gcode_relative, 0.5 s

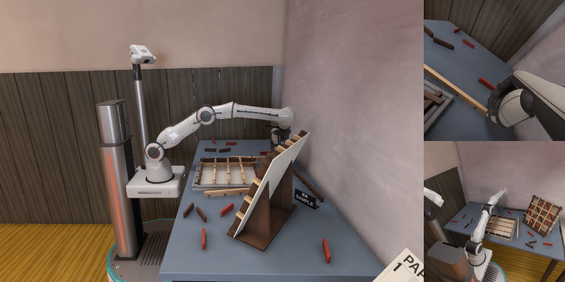R 752 88 61, 1 7 -100, 6 100 7, 12, tips 21 50 177, 33 83 178, 9 83 178, -14 57 93, -30 56 84. Base. Camera 428 -1278 554, -4 96 -29, 100 3 -3

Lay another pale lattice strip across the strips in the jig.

G91 G1 X-30.5 Y2.4 Z1.2 A0.0 B0.2 C-1.1 S13.1
